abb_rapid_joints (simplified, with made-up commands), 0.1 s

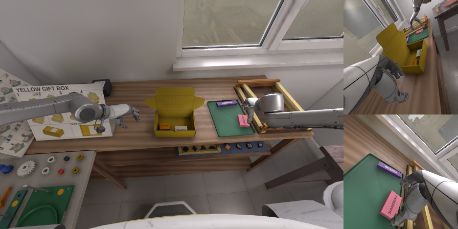R joints 55 81 -98 107 19 -41 96, 595 -473 79, -2 -9 -100, 98 -20 0, 94, tips 10 -4 134, 25 106 136, 7 106 135, -12 106 131. L joints 56 69 -78 106 -98 23 172, 542 166 134, 8 -11 -99, -57 81 -14, 49, tips 13 -18 134, 25 -83 135, 7 -83 135, -11 -84 131. Torso joints 803. Base. Camera 131 -6 695, 62 -5 -78, -8 -100 0
T_ROB_R: MoveAbsJ [54.6,81.0,-97.5,106.9,19.0,-40.5,95.7], v10, fine, tool0;
T_ROB_R: g_MoveTo 93.9;
T_ROB_R: Set_thumb [9.7,-4.0,133.8];
T_ROB_R: Set_index [25.3,105.9,135.7];
T_ROB_R: Set_middle [6.6,106.2,135.5];
T_ROB_R: Set_ring [-11.7,106.2,131.5];
T_ROB_L: MoveAbsJ [55.9,68.7,-77.7,106.2,-97.7,23.1,172.3], v10, fine, tool0;
T_ROB_L: g_MoveTo 48.7;
T_ROB_L: Set_thumb [13.3,-18.4,134.1];
T_ROB_L: Set_index [24.9,-83.2,135.5];
T_ROB_L: Set_middle [6.7,-83.3,135.3];
T_ROB_L: Set_ring [-11.1,-83.7,131.1];
Set_torso [802.6];
Set_base [0.0,0.0,0.0];

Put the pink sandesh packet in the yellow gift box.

T_ROB_R: MoveAbsJ [53.7,80.3,-97.2,106.1,18.3,-40.5,96.4], v40, fine, tool0;
T_ROB_R: g_MoveTo 93.4;
T_ROB_R: Set_thumb [10.1,-3.3,133.9];
T_ROB_R: Set_index [25.2,105.5,135.7];
T_ROB_R: Set_middle [6.6,105.7,135.5];
T_ROB_R: Set_ring [-11.6,106.0,131.4];
T_ROB_L: Set_thumb [13.4,-18.9,134.0];
T_ROB_L: Set_ring [-11.1,-83.1,131.1];
